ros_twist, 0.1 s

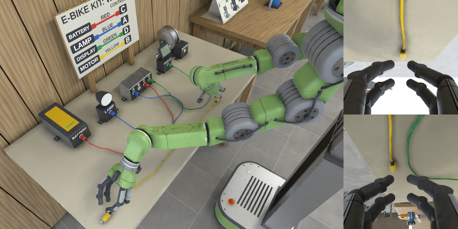R 441 -2 922, 1 -62 -78, 100 1 1, 20, tips 18 -18 147, 18 18 147, -18 18 146, -18 -18 147. L 454 680 915, 5 72 -69, -100 6 0, 21, tips 18 18 147, 18 -19 146, -18 -18 146, -18 18 146. Base. Camera 104 797 1713, 39 -53 -75, -80 -59 0

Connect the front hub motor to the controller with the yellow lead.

right_twist: {linear: {x: -0.041, y: 0.010, z: -0.022}, angular: {x: 0.00, y: -0.01, z: -0.06}}
right_gripper: {position: 0.020}
right_thumb: {thumb_x: 0.000, thumb_y: 0.000, thumb_z: 0.000}
right_index: {index_x: 0.000, index_y: 0.000, index_z: 0.000}
right_middle: {middle_x: 0.000, middle_y: 0.000, middle_z: 0.000}
right_ring: {ring_x: 0.000, ring_y: 0.000, ring_z: 0.000}
left_twist: {linear: {x: -0.007, y: 0.019, z: -0.004}, angular: {x: -0.01, y: 0.00, z: 0.05}}
left_gripper: {position: 0.020}
left_thumb: {thumb_x: 0.000, thumb_y: 0.000, thumb_z: 0.000}
left_index: {index_x: 0.000, index_y: 0.000, index_z: 0.000}
left_middle: {middle_x: 0.000, middle_y: 0.000, middle_z: 0.000}
left_ring: {ring_x: 0.000, ring_y: 0.000, ring_z: 0.000}
cmd_vel: {linear: {x: 0.000, y: 0.000}, angular: {z: 0.00}}
